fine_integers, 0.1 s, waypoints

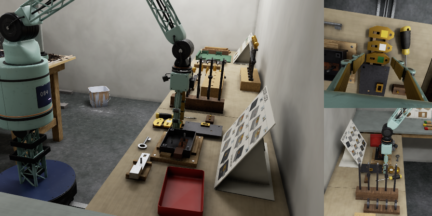R 878 -43 802, 0 0 -100, 0 100 0, 103. Base. Camera 1087 -1349 1362, -20 91 -35, 97 23 4
87795,-4287,80245,-26,31407,-16,10338,0,0,0

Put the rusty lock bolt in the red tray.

87805,-4291,82230,74,31419,19,10390,-9,3,-2
